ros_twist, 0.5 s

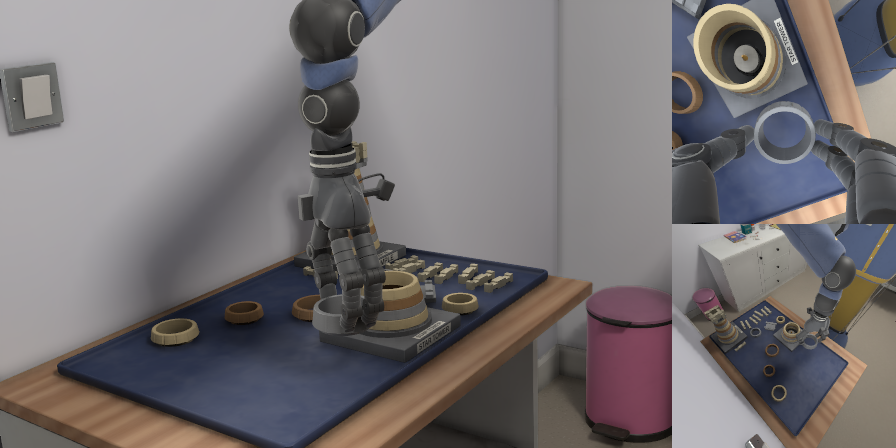R 635 59 99, 0 -1 -100, -86 50 -1, 74, tips 0 -49 177, 15 48 178, -15 48 178. Base. Camera -23 945 515, 58 -77 -27, -81 -58 -7

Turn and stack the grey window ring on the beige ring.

twist: {linear: {x: 0.003, y: -0.044, z: 0.072}, angular: {x: 0.01, y: -0.01, z: -0.69}}
gripper: {position: 0.060}
thumb: {thumb_x: 0.000, thumb_y: 0.000, thumb_z: 0.000}
index: {index_x: 0.000, index_y: 0.000, index_z: 0.000}
middle: {middle_x: 0.000, middle_y: 0.000, middle_z: 0.000}
cmd_vel: {linear: {x: 0.000, y: 0.000}, angular: {z: 0.000}}
